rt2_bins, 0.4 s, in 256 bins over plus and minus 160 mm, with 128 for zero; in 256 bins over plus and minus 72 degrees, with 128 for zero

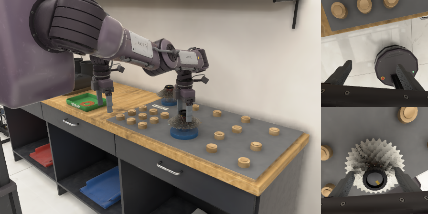R 643 -103 877, 0 0 -100, -54 -84 0, 85. L 445 161 919, 0 0 -100, -33 -94 0, 93. Base. Camera -314 -757 1355, 72 59 -36, 63 -78 -2

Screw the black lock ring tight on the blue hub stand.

0 128 128 142 128 128 128 57 128 128 128 128 128 128 39 128 128 128
